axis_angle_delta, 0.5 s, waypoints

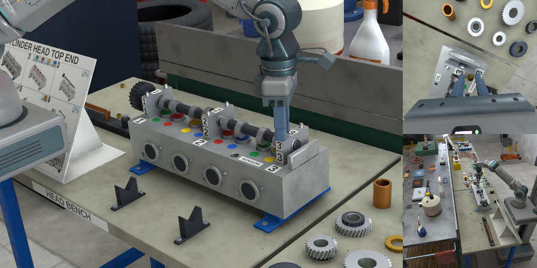R 378 -560 187, 0 0 -100, -87 -49 0, 25. Base. Camera -470 -1262 712, 61 67 -43, 71 -70 -9

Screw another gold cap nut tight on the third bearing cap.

position: 1.3 3.4 3.9; rotation: 0.01 0.01 1.00 14.2; gripper: 3.2
base: 0.0 0.0 0.0
